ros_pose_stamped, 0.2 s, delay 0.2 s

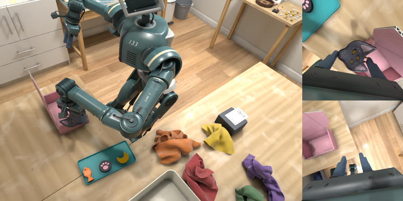R 358 -241 255, 38 -1 -92, -2 -100 0, 39. L 464 146 124, 0 0 -100, 64 -77 0, 87. Base. Camera 529 787 985, -39 -51 -76, -86 51 10
right_pose: {position: {x: 0.3581, y: -0.2406, z: 0.2547}, orientation: {x: 0.981, y: -0.009, z: 0.194, w: 0.001}}
right_gripper: {position: 0.0389}
left_pose: {position: {x: 0.4638, y: 0.1461, z: 0.1240}, orientation: {x: -0.939, y: -0.343, z: 0.002, w: 0.001}}
left_gripper: {position: 0.0871}
base: {forward: 0.0000, left: 0.0000, turn_left: 0.000}

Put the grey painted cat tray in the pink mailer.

right_pose: {position: {x: 0.3580, y: -0.2406, z: 0.2547}, orientation: {x: 0.981, y: -0.009, z: 0.194, w: 0.001}}
left_pose: {position: {x: 0.4810, y: 0.0350, z: 0.1239}, orientation: {x: -0.987, y: -0.158, z: 0.001, w: -0.004}}
left_gripper: {position: 0.0782}
base: {forward: -0.0001, left: -0.0001, turn_left: 0.000}
